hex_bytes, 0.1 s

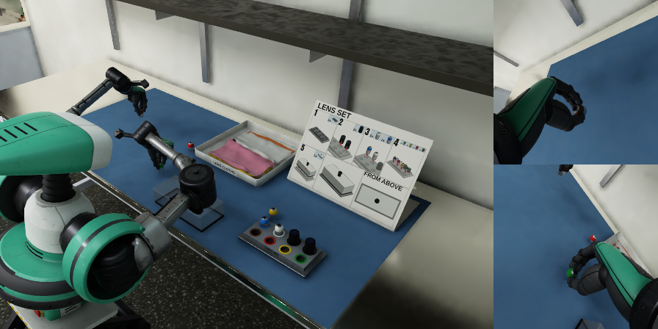R -318 848 1282, 0 100 5, 20 -4 98, 17, tips 15 31 124, 24 63 125, 6 64 125, -10 42 57, -22 41 51. L -443 787 1590, 0 100 5, -23 5 -97, 16, tips 16 -30 124, 24 -60 125, 6 -62 125, -10 -43 56, -22 -42 51. Base. Camera 906, 0 55 83, 100 0 0

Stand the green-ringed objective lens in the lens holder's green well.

8038097C1800800800F90800800800800800800800800800800800800800800800800800800800800800FCC800800800800800800800800800800800800800800800800800800
